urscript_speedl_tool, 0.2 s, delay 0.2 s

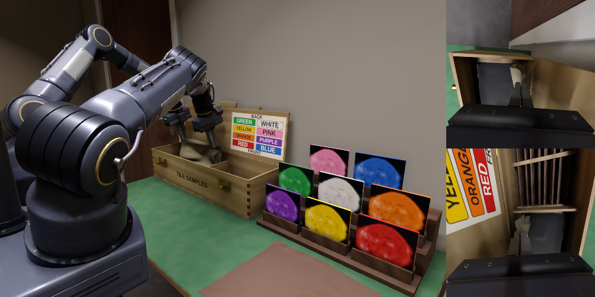R -45 248 1014, 19 97 17, -70 25 -66, 2. L -182 248 1159, 18 97 17, 71 -25 66, 2. Base. Camera 412, -1 25 97, 100 3 0

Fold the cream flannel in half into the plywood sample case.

speedl(in_tool([0.001, 0.066, 0.043, -0.15, 0.01, 0.00]), a=5) # right
rq_move(249) # right
speedl(in_tool([0.002, -0.064, 0.045, 0.16, 0.01, 0.00]), a=5) # left
rq_move(250) # left
set_base([0.000, 0.000, 0.00])
